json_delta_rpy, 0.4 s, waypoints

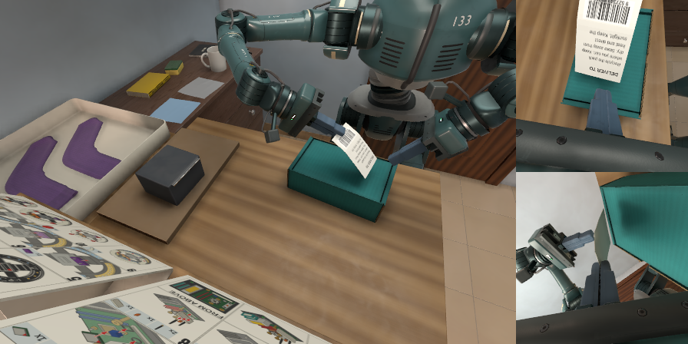R 428 -142 172, -13 89 -44, -11 -45 -88, 0. L 434 -13 135, 9 -61 -79, -97 14 -22, 0. Base. Camera 903 -121 526, -62 -29 -73, -37 93 -5

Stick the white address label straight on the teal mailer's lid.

{"right": {"position": {"x": -5.2, "y": 13.8, "z": -13.0}, "rotation": {"roll": 0.0, "pitch": 0.0, "yaw": 5.5}}, "left": {"position": {"x": -0.1, "y": -0.1, "z": -0.3}}, "base": {"forward": -0.1, "left": -0.1, "turn_left": 0.0}}
